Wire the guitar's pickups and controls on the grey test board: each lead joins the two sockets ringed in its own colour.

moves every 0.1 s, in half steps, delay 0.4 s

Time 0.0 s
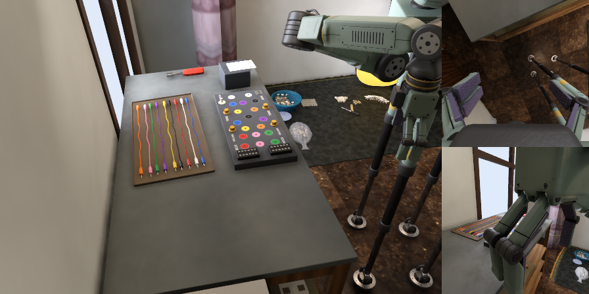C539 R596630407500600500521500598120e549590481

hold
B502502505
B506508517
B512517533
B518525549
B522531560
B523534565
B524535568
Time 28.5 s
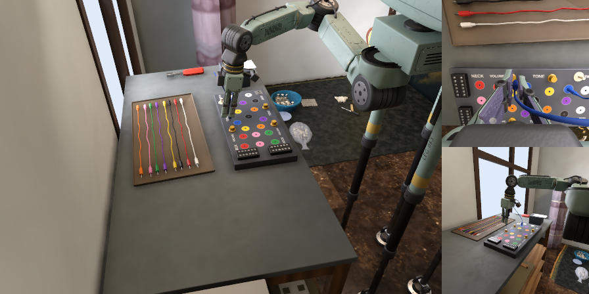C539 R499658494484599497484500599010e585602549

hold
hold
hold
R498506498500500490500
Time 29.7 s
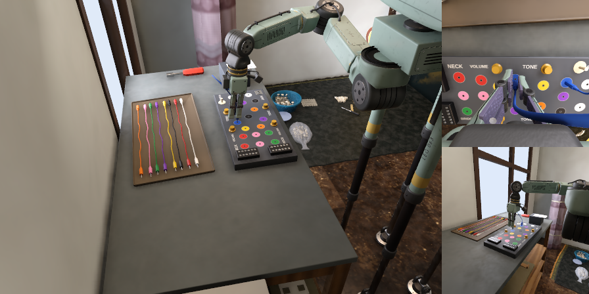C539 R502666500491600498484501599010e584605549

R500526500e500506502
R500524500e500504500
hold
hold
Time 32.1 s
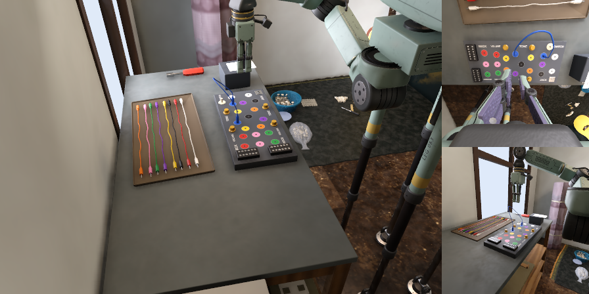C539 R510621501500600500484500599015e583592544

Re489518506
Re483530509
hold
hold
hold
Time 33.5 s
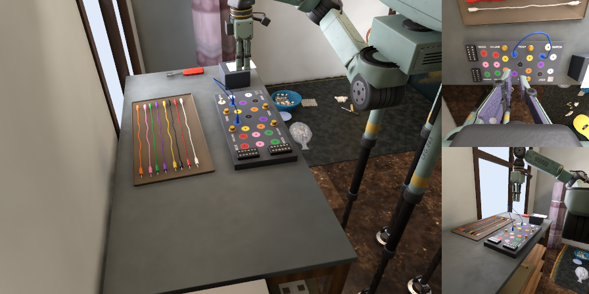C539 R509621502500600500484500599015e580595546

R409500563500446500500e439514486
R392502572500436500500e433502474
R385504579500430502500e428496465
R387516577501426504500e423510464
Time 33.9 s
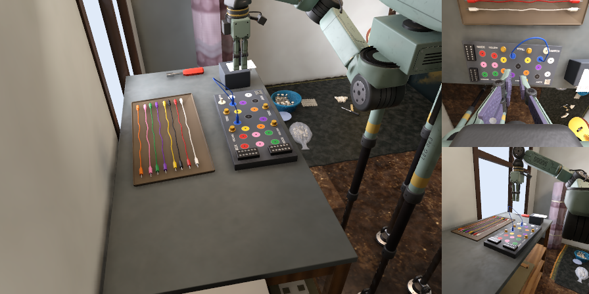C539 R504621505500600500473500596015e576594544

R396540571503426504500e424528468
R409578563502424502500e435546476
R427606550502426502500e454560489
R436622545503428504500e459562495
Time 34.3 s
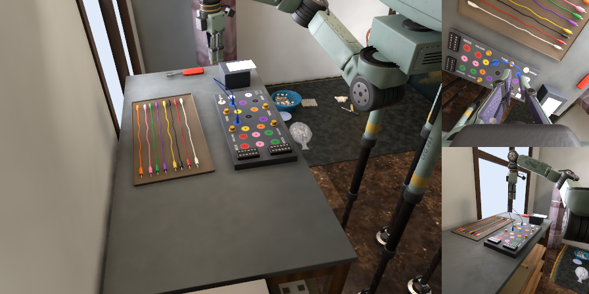C539 R484621519501600499437501578015e564594539

R442624540501430504500e462560492
R447618535500434502500
R452608532502440502500
R467584522502460502500
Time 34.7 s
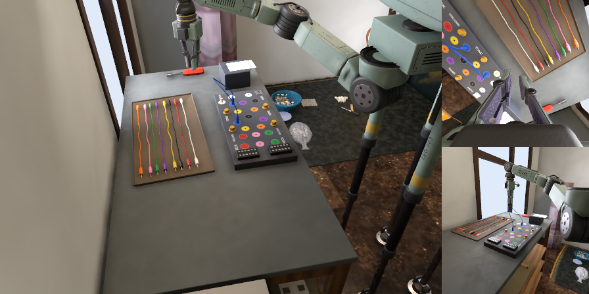C539 R465635532501600499406501534015e550603533

R484560511500480502500
R495530505
R498510502
hold
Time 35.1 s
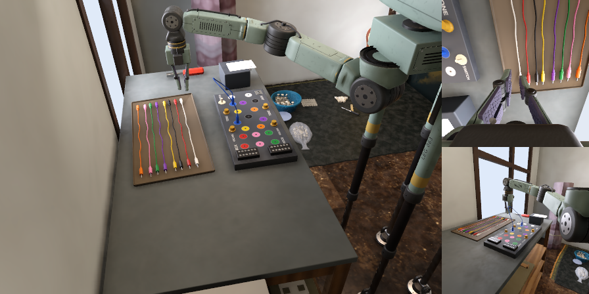C539 R453660539501600499401501487015e541615530

hold
hold
hold
hold
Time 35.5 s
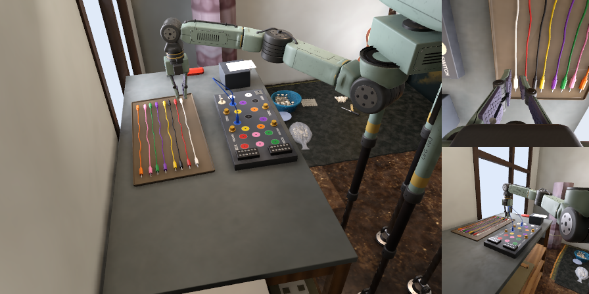C539 R451668541500600500402500478015e540620529

R500502498
hold
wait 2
R498510511
R493522521
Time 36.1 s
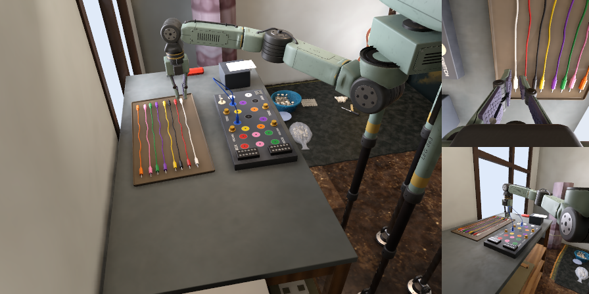C539 R451668541500600500402500478015e540620529

R494530523502502500500
R495528517502502502500
R498524511
R501520504
R502514502
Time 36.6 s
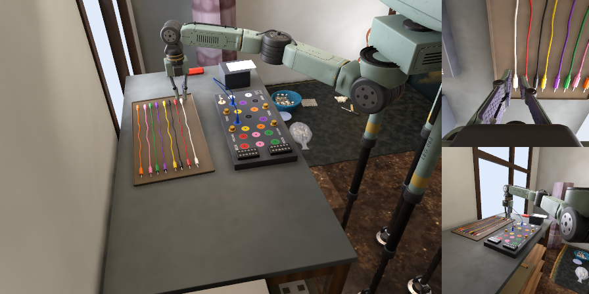C539 R450671544500600499402500478015e539621528

R504506501
R502506502
R500512500e502498502
R500512500
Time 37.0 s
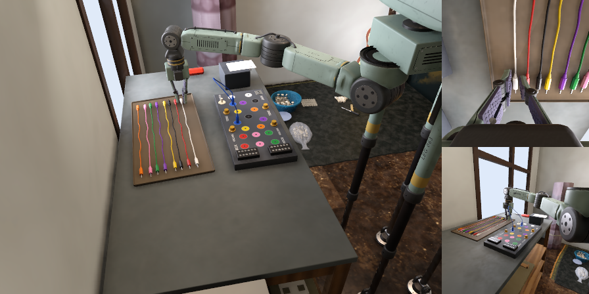C539 R450676545500600500402500479015e539624529

hold
R500504500500500500495
hold
hold
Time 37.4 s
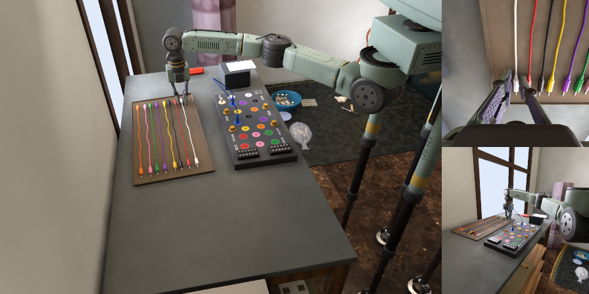C539 R451678546500600500402500479015e540624529

hold
R500492500
R500476500
R500460500
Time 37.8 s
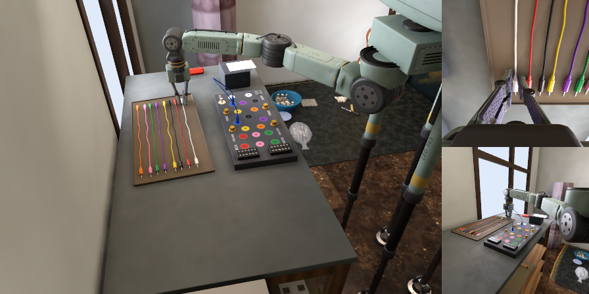C539 R451678546500600500402500479011e540624529

R500456500
R500468498
R500484498
hold
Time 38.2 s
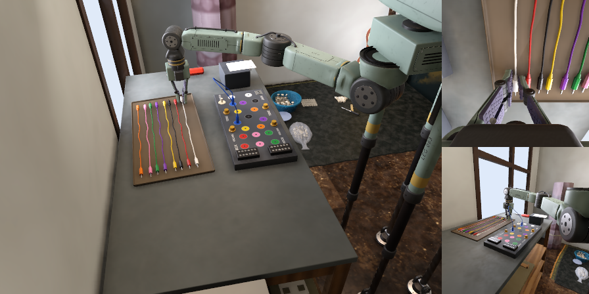C539 R451673546500600500402500479011e539622529

hold
R508502499494518499500
R518502497489540498500
R532504495482564501500e537510539
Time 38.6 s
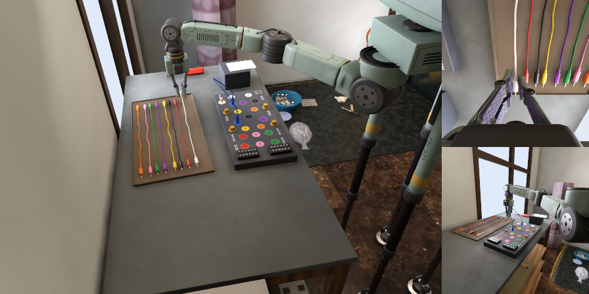C539 R451669545500600500402500479011e539620528

R541504491476584504500e564518559
R547504492475596508500e588528571
R549504490475598510500e605534570
R551504488476600516500e625538569
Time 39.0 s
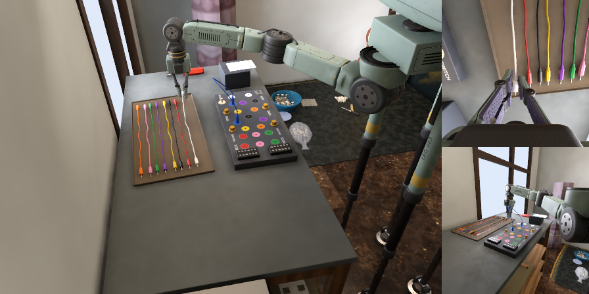C539 R454670545499600493400499506011e543621532

R553504487479600520500
R548502486483594521500e620534543
R542508487489582520500e608526529
R537514492492558515500e580522518
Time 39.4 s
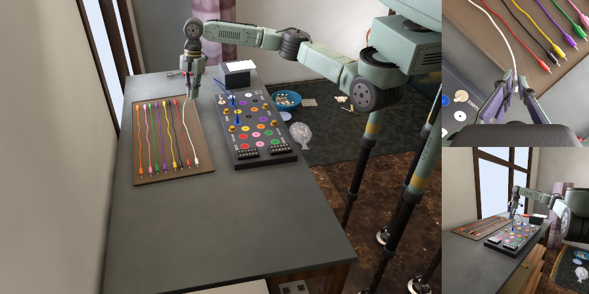C539 R463671543485597483422499563011e557626543

R528516496495530509500e548514508
R516514499496512503500e521512503
Re508506501
hold
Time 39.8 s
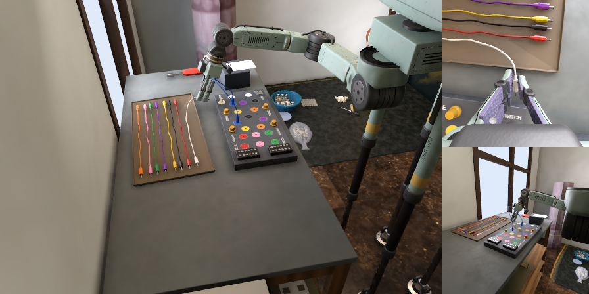C539 R474672540460591492478499598011e586634554

hold
hold
R504502501
R511500504502502500500
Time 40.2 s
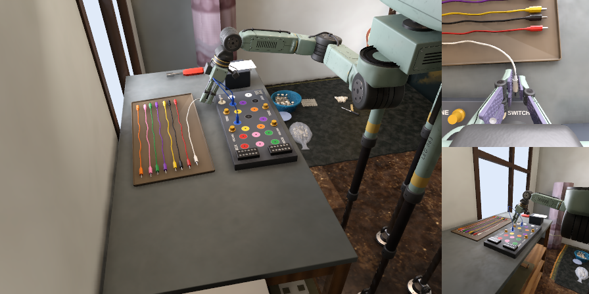C539 R476674540458591493484500599011e589635554

R515488504501502496500
R515476504502500489500
R514476502503500481500
R516480501504500473500
R516486501504500465500
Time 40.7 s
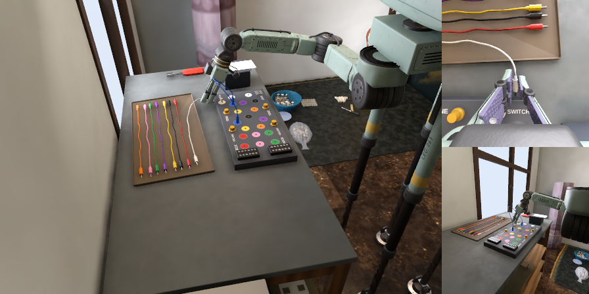C539 R477674541459591494484500599011e591635554

R517488503504500465494e447448486
R511472502504500477494
R506448501503500491494
R502418500
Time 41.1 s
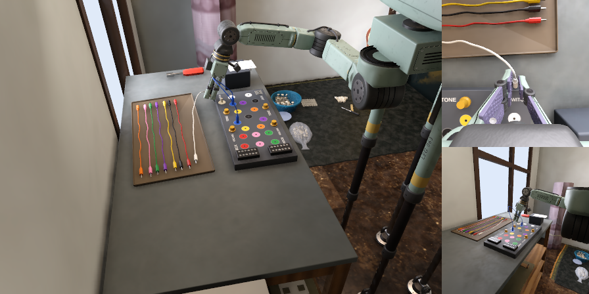C539 R480669541470595496484500599011e586629554

R508404501e499448492
R533420503498500502500
R560450509499500504500
R575482512499500506500
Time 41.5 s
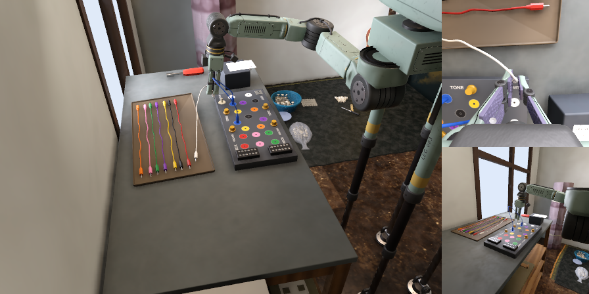C539 R482661542487599498484499599010e578618551

R570506509499500504500e575516514
R545544505e552526510
R519574503e528538508
R504578501e513540506
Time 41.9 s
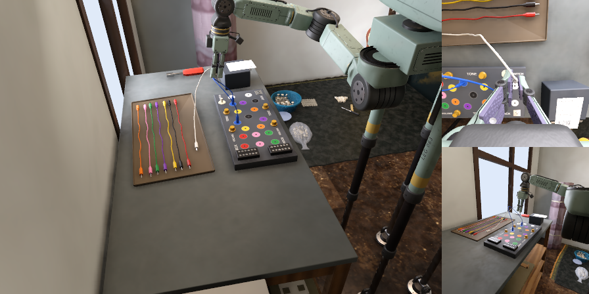C539 R491647543484599498484499599010e589613553

R500562500e511534504
R500534498500500502500e509522503
Re506506501
R500500500
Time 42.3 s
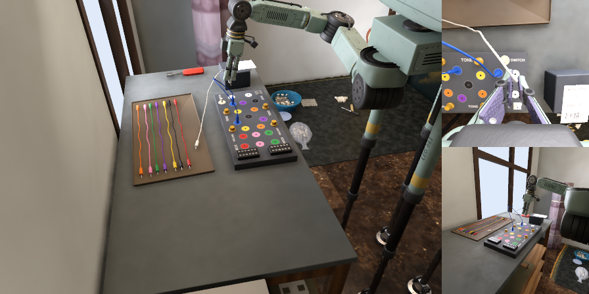C539 R499655544483598498484500599010e596618554

hold
hold
hold
R504502501500500512500
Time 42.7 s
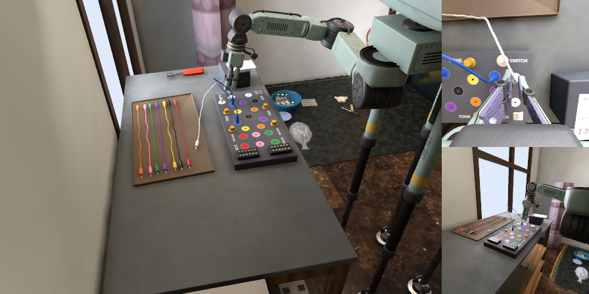C539 R499663544482598498484499599010e598623555

R509504503500500522500
R513504504499502529500
R511504502498502527500
R506508501499500516500
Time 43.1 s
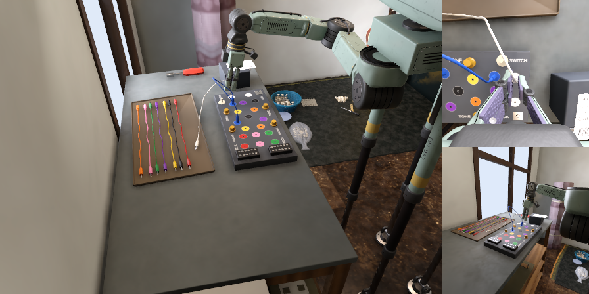C539 R499663544481598498484499599010e598622555

R502514500
R500518498
R498518498
R498518500
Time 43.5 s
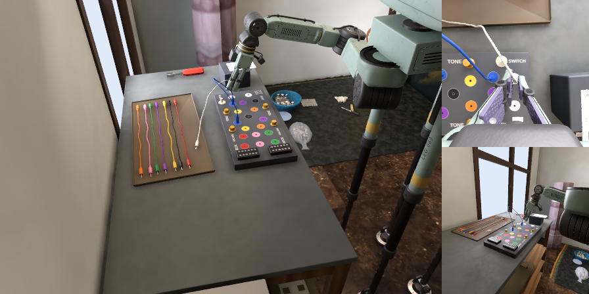C539 R501664544462593497486497599010e611632555

R498520500
R500522500
R500526500e504506499
R500526500
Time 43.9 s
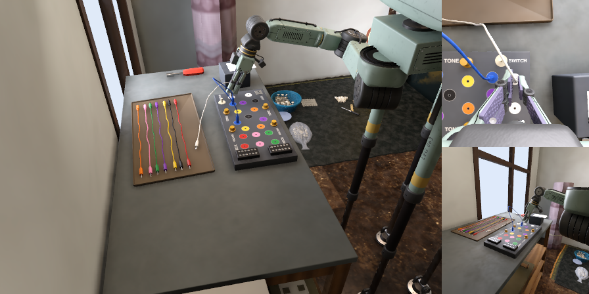C539 R501667544462593497485497599010e611634555

hold
hold
R498516500499500496510
R498512500499500496505
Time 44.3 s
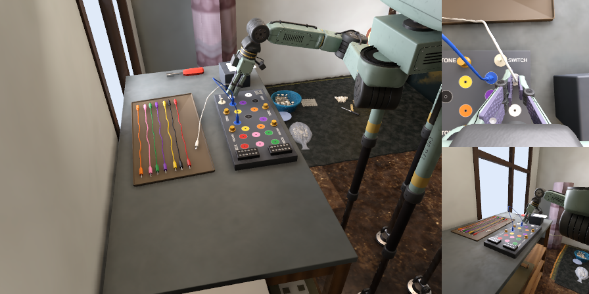C539 R501669544461592497485497599010e612635555

R498506500
R500488500
R500470500
R500450500
R500416500
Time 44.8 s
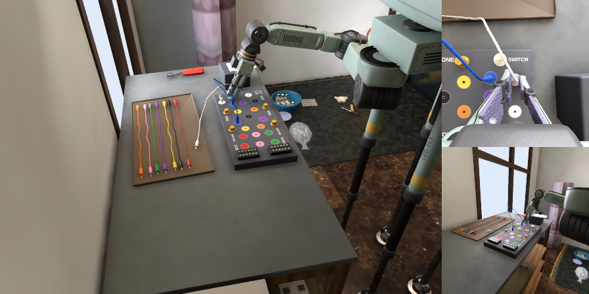C539 R501670544462593497485497599015e612635555

R500388500e486432500
R500372500e488422498
R500368498e477422494
R497376492500504500500e470426491
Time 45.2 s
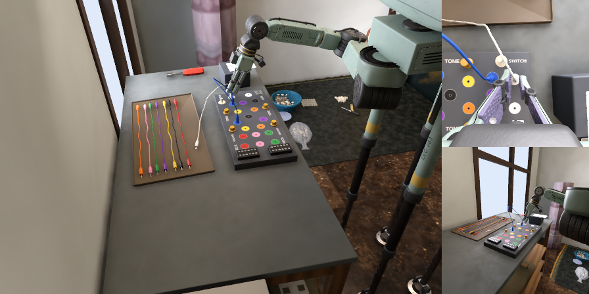C539 R501664544463593497485497599015e611632555

R491394483500510498500e468428487
R477426457499524494500
R462458429499540492500
R448486401498556488500e422424470
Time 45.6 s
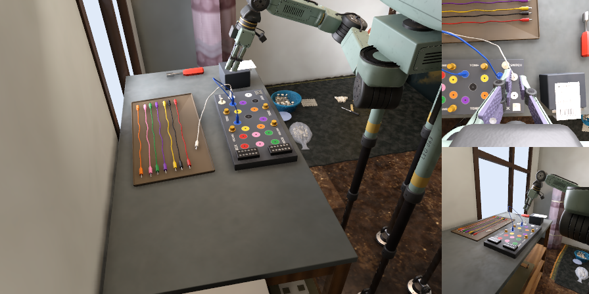C539 R501638544462593497485497599015e607617555

R439496384498568486500e390430459
R433500375495572485500e366448451
R434504379492572487500e356482446
R437516385490574487500e367492440
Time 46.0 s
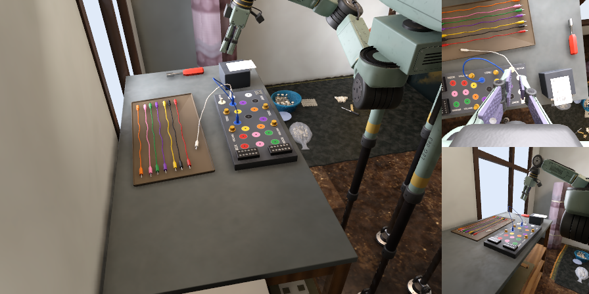C539 R496621533467594504507498600015e594598549

R445536399488572490500e393494440
R457568420487574492500
R468600442487574494500
R473624456485574494500e456548493
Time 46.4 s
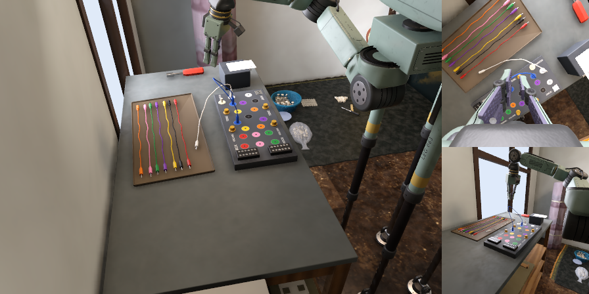C539 R484621510481597513550498587015e571592541

R476628461483572497500e468554501
R480620467484566501500e477554506
R485610470486558502500e483554509
R491584481490538502500e491540508
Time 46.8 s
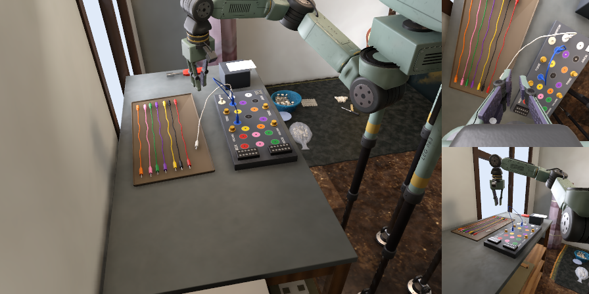C539 R473638491496599511590499543015e550596531

R496560490494520501500e495532507
R500530498e501518506
R500510500
hold
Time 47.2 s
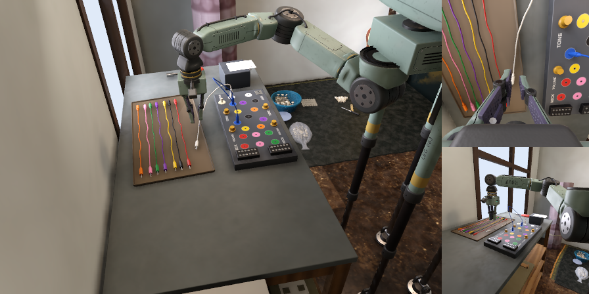C539 R469662484500600501600500499015e546607531

hold
hold
R498512490
R499524482500502500500
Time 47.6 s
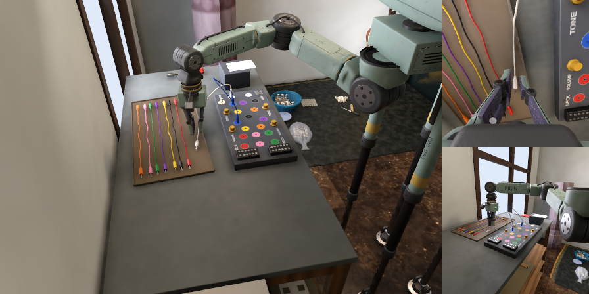C539 R469668484500600500600500494015e546609532

R498534476
R499536480
R500534488
R499528494
R500516498
